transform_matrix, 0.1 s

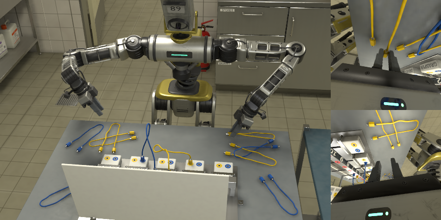R 379 -320 202, -9 47 -88, -98 -18 1, 28. L 276 263 45, 10 -48 -87, 99 16 2, 15. Base. Camera 1820 221 1240, -81 -14 -57, -15 99 -4
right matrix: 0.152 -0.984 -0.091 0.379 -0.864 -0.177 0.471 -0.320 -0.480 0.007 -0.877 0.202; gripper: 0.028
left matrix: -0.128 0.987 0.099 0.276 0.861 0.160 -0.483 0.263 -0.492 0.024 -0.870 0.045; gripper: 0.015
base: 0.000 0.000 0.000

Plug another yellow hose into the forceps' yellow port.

left matrix: -0.046 0.989 0.140 0.280 0.877 0.107 -0.469 0.255 -0.479 0.102 -0.872 0.093; gripper: 0.000
